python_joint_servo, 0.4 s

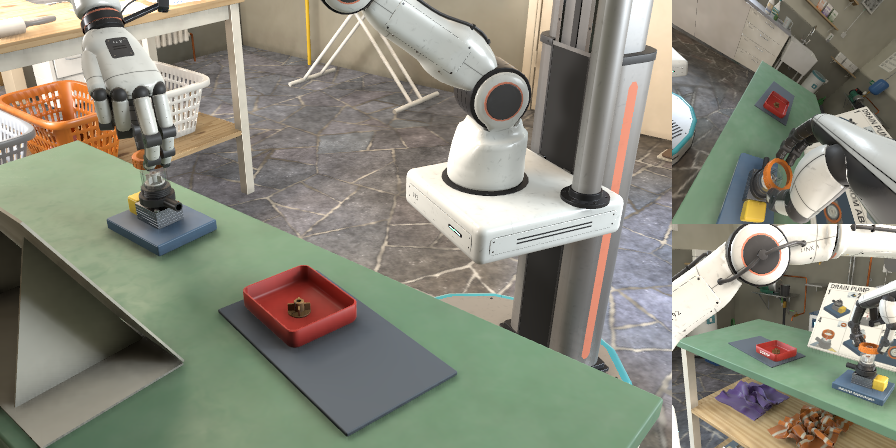R joints 11 46 46 -9 126 -152, 700 0 927, 1 1 -100, -17 99 1, 50, tips 22 30 176, 34 100 178, 9 101 178, -15 61 79, -31 60 72. Torso joints 350. Camera 798 1101 1355, -31 -82 -47, -93 36 -2
arm.servo_j([0.189, 0.798, 0.796, -0.151, 2.191, -2.651])
arm.gripper.move(0.050)
arm.move_thumb(0.022, 0.030, 0.176)
arm.move_index(0.034, 0.100, 0.178)
arm.move_middle(0.009, 0.101, 0.178)
arm.move_ring(-0.015, 0.061, 0.079)
arm.move_little(-0.031, 0.060, 0.072)
torso.move(0.350)

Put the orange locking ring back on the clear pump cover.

arm.servo_j([0.187, 0.799, 0.828, -0.134, 2.149, -2.639])
arm.gripper.move(0.035)
arm.move_thumb(0.023, 0.049, 0.172)
arm.move_index(0.032, 0.090, 0.176)
arm.move_middle(0.008, 0.092, 0.174)
arm.move_ring(-0.015, 0.062, 0.079)
arm.move_little(-0.030, 0.059, 0.073)
